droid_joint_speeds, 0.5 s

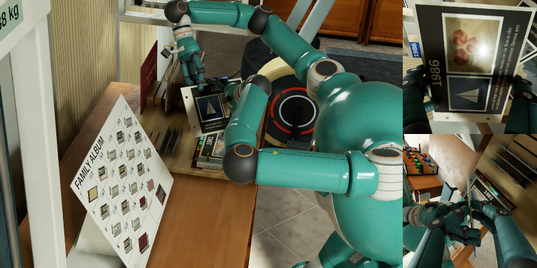R joints 104 93 -63 89 143 -98 98, 446 -290 211, -25 60 -76, 30 -70 -65, 0, tips 0 -8 145, 12 8 146, -12 8 146. L joints 115 19 -65 107 54 -65 50, 386 -273 151, 31 -70 -64, -21 61 -77, 126, tips 0 83 140, 12 -81 142, -12 -82 142. Torso joints 392. Base. Camera 691 1389 1104, -13 -84 -53, -99 12 5

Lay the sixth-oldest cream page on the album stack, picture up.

[0.00, 0.00, 0.00, 0.00, 0.00, 0.00, 0.00, 0.92, 0.000, -0.032, 0.012, 0.000, 0.027, 0.008, 0.000, 0.031, 0.009, 0.00, 0.00, 0.00, 0.00, 0.00, 0.00, 0.00, 0.00, 0.000, 0.000, 0.000, 0.000, 0.000, 0.000, 0.000, 0.000, 0.000, 0.000, 0.000, 0.000, 0.000]
